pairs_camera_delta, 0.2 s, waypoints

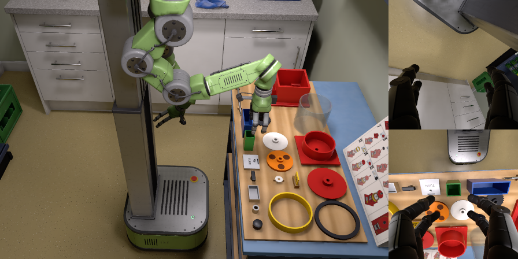R 238 -23 1376, -1 71 70, 3 -70 71, 62, tips 18 -43 147, 18 36 147, -18 37 147, -18 -36 147. L -139 -49 1976, -44 44 78, -81 18 -56, 126, tips 18 74 147, 18 -74 147, -18 -74 147, -18 74 147. Base. Camera 1939, 1 -71 -70

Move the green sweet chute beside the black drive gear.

R: position x=-1 y=+5 z=+3 rotation rx=-0.4 ry=-0.1 rz=+0.0 grip=-12 thumb thumb_x=+0 thumb_y=+9 thumb_z=+0 index index_x=+0 index_y=-9 index_z=-2 middle middle_x=+0 middle_y=-10 middle_z=-2 ring ring_x=+0 ring_y=+9 ring_z=-2 | L: position x=+0 y=+0 z=+0 rotation rx=-0.1 ry=+0.0 rz=+0.0 | base forward=+0 left=+0 turn_left=+0.0
